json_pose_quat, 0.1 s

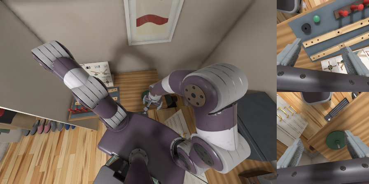R 285 47 345, -1 1 -100, 0 100 1, 94. L 176 526 293, -1 1 -100, 0 100 1, 94. Base. Camera 38 31 975, 43 20 -88, 42 -91 -1
{"right": {"position": [0.285, 0.047, 0.345], "rotation": [0.003, 0.001, -1.000, -0.003], "gripper": 0.094}, "left": {"position": [0.176, 0.526, 0.293], "rotation": [0.004, 0.001, -1.000, -0.003], "gripper": 0.094}, "base": [0.000, 0.000, 0.000]}

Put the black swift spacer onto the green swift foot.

{"left": {"position": [0.176, 0.527, 0.293], "rotation": [0.003, 0.001, -1.000, -0.003]}, "base": [0.008, 0.004, -0.042]}
